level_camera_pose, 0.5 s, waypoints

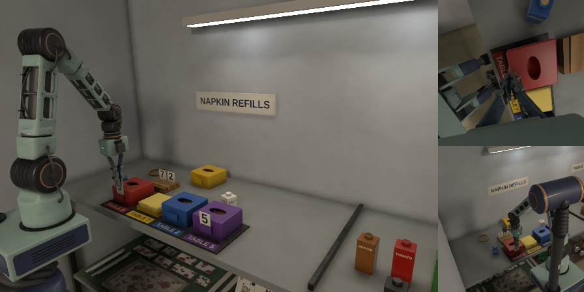R -421 454 1161, 1 100 0, 60 0 80, 2. Base. Camera 562, -1 27 96, 100 3 0
R395614540501600500560500580002 B500500500

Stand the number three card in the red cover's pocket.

R395616540501600500560500580000
